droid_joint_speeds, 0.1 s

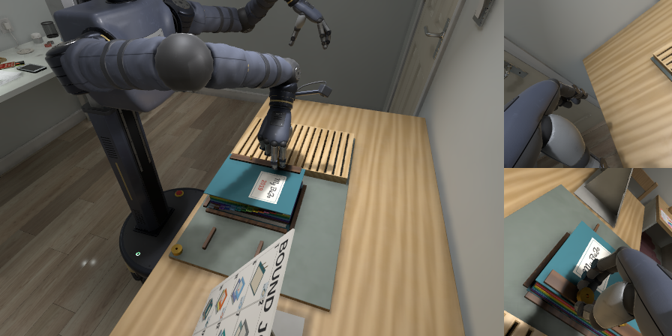R joints 103 17 -116 91 89 -103 159, 526 -144 95, 0 0 -100, 2 -100 0, 15, tips 15 31 124, 24 59 124, 7 63 125, -10 43 56, -22 42 50. L joints 59 62 -30 116 64 -97 37, 514 325 249, 0 0 -100, -100 0 0, 96, tips 15 12 123, 21 -106 124, 4 -106 125, -12 -107 122, -28 -104 102. Torso joints 635. Base. Camera 634 -723 578, -23 72 -65, 96 29 -2

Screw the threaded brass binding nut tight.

[0.01, -0.01, -0.04, -0.05, 0.10, 0.01, 0.07, 1.00, 0.000, 0.000, 0.000, 0.000, 0.000, 0.000, 0.000, 0.000, 0.000, 0.000, 0.000, 0.000, 0.000, 0.000, 0.000, 0.00, 0.00, 0.00, 0.01, 0.00, 0.00, 0.01, 0.00, 0.000, 0.000, 0.000, 0.000, 0.000, 0.000, 0.000, 0.000, 0.000, 0.000, 0.000, 0.000, 0.000, 0.000, 0.000, 0.003, 0.000, 0.000, 0.00]
